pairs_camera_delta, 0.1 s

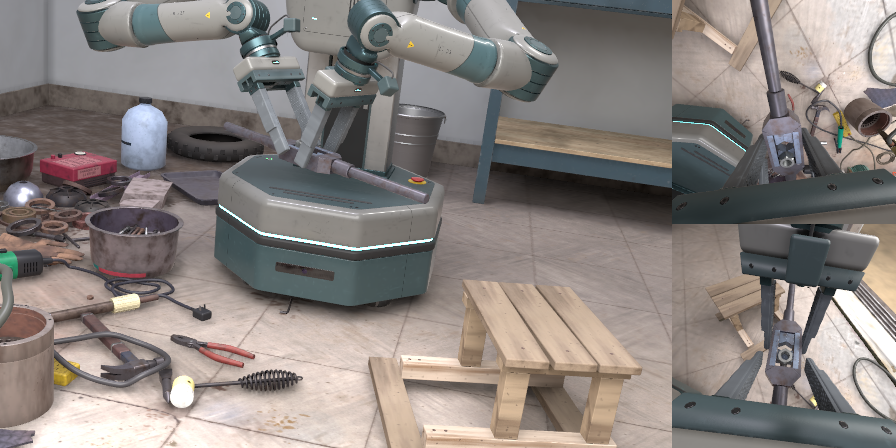R -68 -144 1475, 38 92 -12, -64 16 -76, 74. L -37 -119 1454, -38 79 49, -63 17 -76, 58. Camera 780, 11 -95 -30

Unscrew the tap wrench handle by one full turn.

R: position x=-31 y=-10 z=+23 rotation rx=-6.5 ry=+1.3 rz=-8.2 grip=-1 | L: position x=+1 y=-4 z=-1 rotation rx=+0.2 ry=-0.1 rz=+0.3 grip=-10
